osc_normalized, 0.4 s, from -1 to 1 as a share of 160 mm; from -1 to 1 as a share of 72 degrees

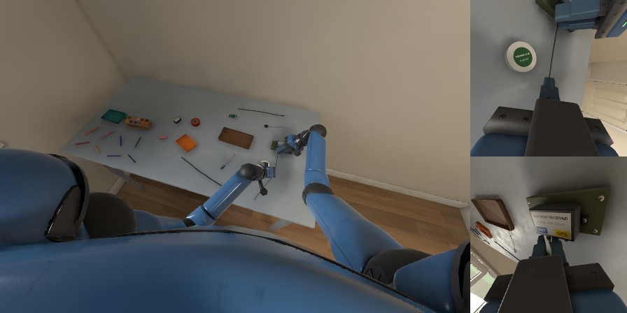R 610 -148 837, -2 57 -82, -9 -82 -57, 15. L 469 -118 843, 44 -55 -71, -10 -81 57, 0. Base. Camera 97 12 1590, 50 9 -86, 17 -98 0

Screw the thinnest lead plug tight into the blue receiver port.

[-0.002, 0.011, -0.001, -0.173, 0.024, 0.001, 0.69, 0.000, 0.000, 0.000, 0.000, 0.000, 0.000, 0.99, 0.000, 0.000, 0.000]
